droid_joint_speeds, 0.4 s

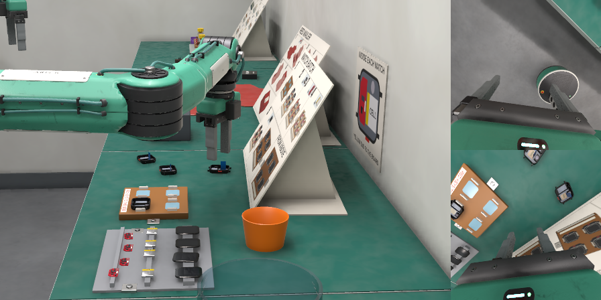R joints 88 32 -85 81 88 -93 -75, 683 -179 92, 0 1 -100, 84 55 0, 48. L joints 7 99 10 107 104 -103 19, 430 545 241, 0 0 -100, 0 -100 0, 110. Torso joints 529. Base. Camera 20 -1449 537, 45 84 -30, 88 -47 0

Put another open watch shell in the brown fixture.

[0.05, -0.64, -0.10, -0.74, 0.01, 0.07, -0.92, 0.56, -0.01, 0.03, 0.02, -0.01, 0.03, 0.00, 0.00, 0.00, -0.012, 0.000, 0.000, 0.000]
